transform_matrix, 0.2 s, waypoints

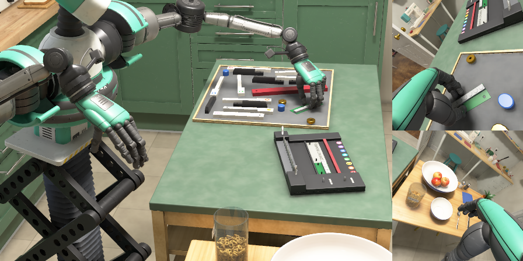R 402 -332 269, 1 0 -100, 100 1 1, 96, tips 15 -12 123, 21 106 124, 4 106 125, -13 107 122, -28 104 102. L 527 541 23, 3 -1 -100, -88 47 -3, 21, tips 15 -29 124, 23 -65 125, 7 -65 125, -10 -40 66, -21 -39 60. Base. Camera 1098 -1283 915, -42 78 -46, 89 45 -4
right matrix: -0.008 1.000 0.006 0.402 1.000 0.008 0.002 -0.332 0.002 0.006 -1.000 0.269; gripper: 0.096; thumb: 0.015 -0.012 0.123; index: 0.021 0.106 0.124; middle: 0.004 0.106 0.125; ring: -0.013 0.107 0.122; little: -0.028 0.104 0.102
left matrix: -0.474 -0.880 0.026 0.527 -0.881 0.474 -0.005 0.541 -0.008 -0.026 -1.000 0.023; gripper: 0.021; thumb: 0.015 -0.029 0.124; index: 0.023 -0.065 0.125; middle: 0.007 -0.065 0.125; ring: -0.010 -0.040 0.066; little: -0.021 -0.039 0.060
base: 0.000 0.000 0.000

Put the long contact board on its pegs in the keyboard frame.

right matrix: -0.008 1.000 0.005 0.402 1.000 0.008 0.002 -0.331 0.002 0.005 -1.000 0.269
left matrix: -0.474 -0.880 0.025 0.527 -0.881 0.474 -0.005 0.540 -0.008 -0.025 -1.000 0.021; gripper: 0.019; thumb: 0.015 -0.031 0.124; index: 0.023 -0.063 0.125; middle: 0.007 -0.062 0.125
